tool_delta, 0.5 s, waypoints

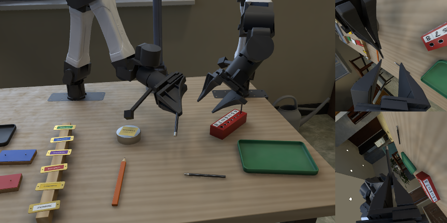R 26 401 742, 69 16 -71, 15 92 35, 7. L 104 376 738, -61 76 -24, 79 60 -14, 47. Camera 502, 0 48 88, 100 0 0

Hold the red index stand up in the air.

R500500500500500500493 L571566460489476556515
